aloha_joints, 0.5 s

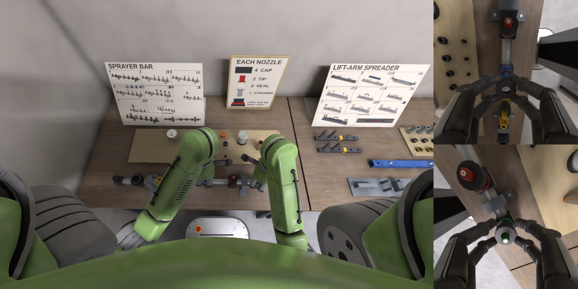R joints -9 -30 24 124 105 165 140, 298 -164 109, 0 0 -100, 90 -44 0, 30, tips 19 -23 146, 18 23 146, -18 23 147, -18 -23 146. L joints -36 -39 58 100 105 165 140, 299 42 149, 1 0 -100, -100 0 -1, 11, tips 19 13 145, 18 -13 145, -18 -12 145, -18 12 145. Torso joints 828. Base. Head 0 63. Camera 94 0 804, 45 0 -89, 0 -100 0
[-0.622, -0.687, 1.016, 1.738, 1.824, 2.878, 2.450, 0.08, 0.019, 0.013, 0.145, 0.018, -0.013, 0.145, -0.018, -0.012, 0.145, -0.018, 0.012, 0.145, -0.153, -0.528, 0.424, 2.168, 1.832, 2.878, 2.444, 0.24, 0.019, -0.023, 0.146, 0.018, 0.023, 0.146, -0.018, 0.023, 0.147, -0.018, -0.023, 0.146, 0.828, 0.000, 0.000, 0.000, 0.001, 1.101]

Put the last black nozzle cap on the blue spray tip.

[-0.634, -0.647, 0.957, 1.727, 1.918, 2.782, 2.554, 0.00, 0.017, 0.008, 0.143, 0.020, -0.005, 0.142, -0.016, -0.007, 0.143, -0.016, 0.006, 0.142, -0.156, -0.589, 0.523, 2.102, 1.925, 2.777, 1.610, 0.23, 0.019, -0.024, 0.146, 0.018, 0.023, 0.146, -0.018, 0.022, 0.146, -0.018, -0.024, 0.146, 0.831, 0.000, 0.000, 0.000, 0.001, 1.101]
